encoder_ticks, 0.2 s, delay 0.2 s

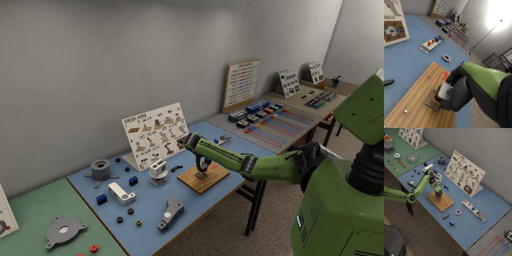R joints 26 42 72 -114 99, 428 -574 87, -2 -1 -100, -56 -83 2, 36, tips 15 20 124, 24 71 125, 6 71 125, -10 42 56. Torso joints 712. Base. Camera 339 424 826, 14 -88 -46, -98 -19 6
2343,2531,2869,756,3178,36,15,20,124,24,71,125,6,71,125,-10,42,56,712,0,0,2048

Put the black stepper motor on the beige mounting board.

2344,2522,2846,782,3179,22,17,48,116,22,57,121,6,57,121,-10,43,56,712,0,0,2048
